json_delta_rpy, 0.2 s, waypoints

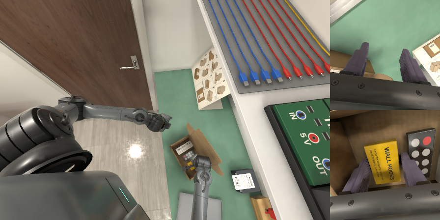R 354 -72 17, 0 0 -100, 20 98 0, 59. L 381 226 160, 43 3 -90, 87 26 42, 59. Base. Camera 199 43 970, 26 29 -92, 75 -67 0

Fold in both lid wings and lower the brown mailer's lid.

{"right": {"position": {"x": 0.1, "y": -1.4, "z": 28.0}, "rotation": {"roll": 0.0, "pitch": 0.0, "yaw": 0.1}, "grip": 0.68}, "left": {"position": {"x": -0.1, "y": -0.1, "z": 0.0}}}
